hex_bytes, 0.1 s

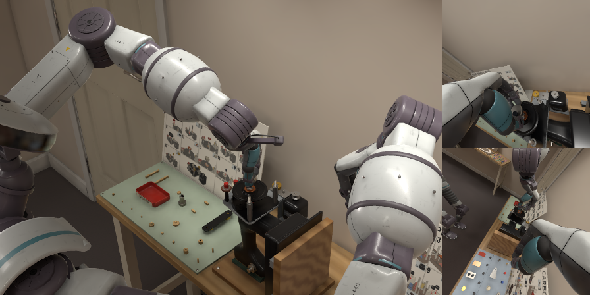R 255 769 895, 9 99 -14, -57 17 81, 0, tips 21 49 153, 25 66 155, 9 55 85. L 35 847 1133, 0 100 1, -14 1 -99, 26, tips 22 -34 153, 33 -81 154, 9 -81 154. Base. Camera 1948, -2 56 83, 100 4 0

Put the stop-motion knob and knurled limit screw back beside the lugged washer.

800800800800800800FFF8008008008008008008008008008017FE81E800800800E7C800800800800800800800800800800800800
